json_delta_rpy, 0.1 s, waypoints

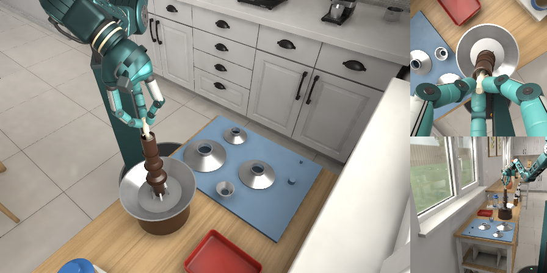R -4 -545 387, 11 -15 -98, -86 47 -17, 7, tips 0 -12 152, 12 7 151, -9 5 152. Base. Camera 29 -981 750, 16 69 -71, 98 -22 0

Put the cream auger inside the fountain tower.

{"arm": {"position": {"x": 0.0, "y": -0.3, "z": -13.1}, "rotation": {"roll": -0.1, "pitch": -0.2, "yaw": 0.6}, "grip": 0.00, "thumb": {"thumb_x": 0.0, "thumb_y": 15.8, "thumb_z": -8.9}, "index": {"index_x": -19.8, "index_y": -11.9, "index_z": -13.8}, "middle": {"middle_x": 19.1, "middle_y": -10.1, "middle_z": -12.1}}, "base": {"forward": -0.1, "left": 0.0, "turn_left": 0.0}}
